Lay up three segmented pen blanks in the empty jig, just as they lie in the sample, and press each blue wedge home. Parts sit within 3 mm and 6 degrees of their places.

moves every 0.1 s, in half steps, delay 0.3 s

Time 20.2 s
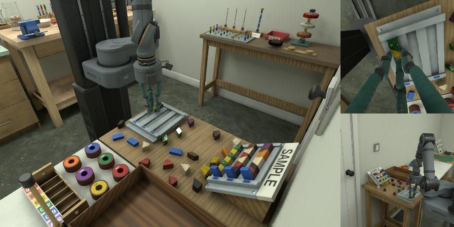C536 R480620427504600501596496472026e475495456

hold
R502500501501500498512
hold
R500500500500500500500
R500500500
hold
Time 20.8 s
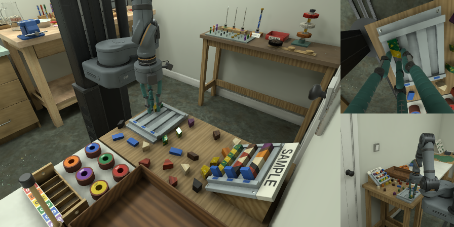C536 R481620427504600501596496472030e475495456

hold
R500496500
R498488499
R498478499
R500470500
R508472486499500502500
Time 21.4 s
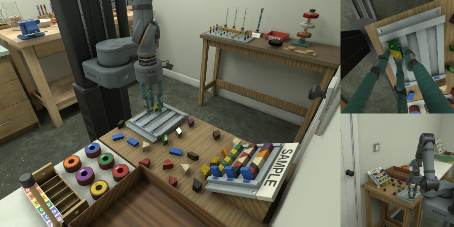C536 R481620427504600501596496472038e475495457

R522480467499498502500
R540490440499494502500
R557496413499492502500
R568504398499492502500
R571512393499492502500
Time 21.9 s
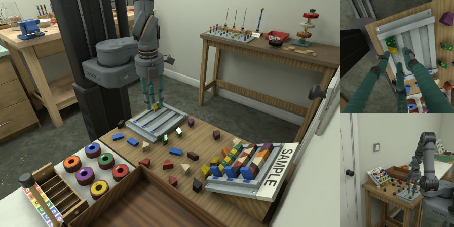C536 R483613423503600500596497473038e476493460

R564518405498492499500
R548520428497494498500
R530516455497496498500
R513508482
R502502497
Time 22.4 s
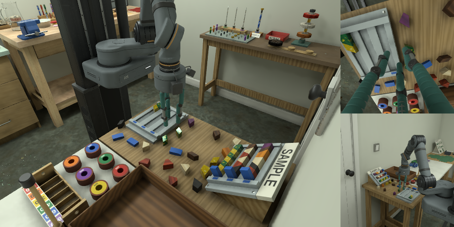C536 R500615398501600501598499480038e487501440

hold
hold
R500516500
R500530500
R501530498
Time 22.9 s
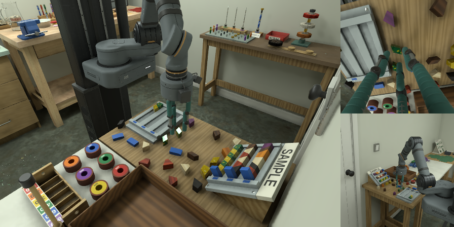C536 R504617392501600499598499482038e489504435

R500520500
R500510500
hold
hold
hold
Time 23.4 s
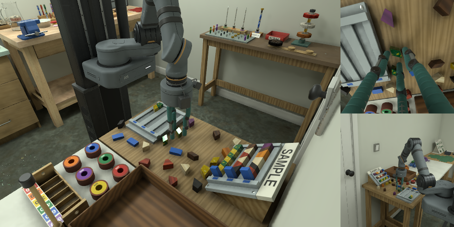C536 R504623392501600499598498482038e490507432

R500500500500500500485
hold
hold
hold
hold
hold
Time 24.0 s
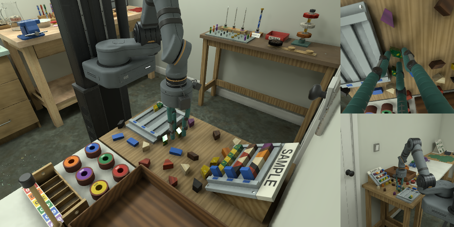C536 R504623392502600499598498482030e490507432

R500492500500500500495
R500480500
R500466500
R500456500
R491460511
